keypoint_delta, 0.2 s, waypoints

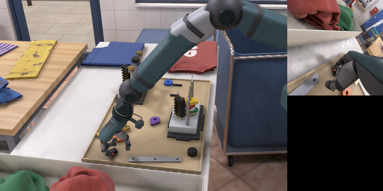R -126 774 933, 22 96 15, -96 24 -16, 30, tips 15 15 124, 15 78 125, 6 44 74. Base. Camera 805, -3 52 86, 100 5 0

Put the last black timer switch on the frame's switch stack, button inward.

R502486498499501505490501502t500500500i500500500m500500500 B500500500
